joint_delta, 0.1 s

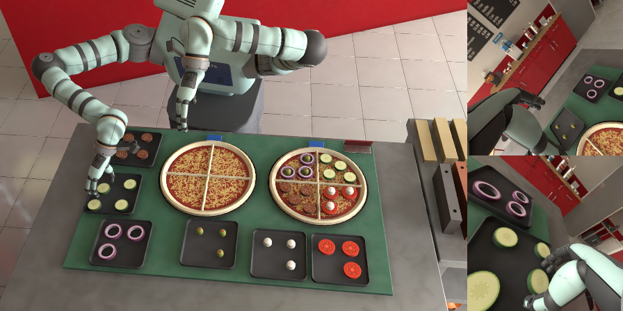R joints 104 67 -85 114 86 -97 127, 588 -195 32, 0 0 -100, 93 -37 0, 50, tips 13 8 105, 18 72 106, 4 71 105. L joints 147 59 -83 95 132 -109 102, 535 77 340, 0 0 -100, -100 0 0, 81, tips 13 10 103, 18 -89 104, 3 -90 105. Torso joints 113. Base. Camera 1321 387 1140, -64 -16 -75, -23 97 -1

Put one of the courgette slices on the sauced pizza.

R497498499498496502500501t500499500i500499500m500499500 B500500500
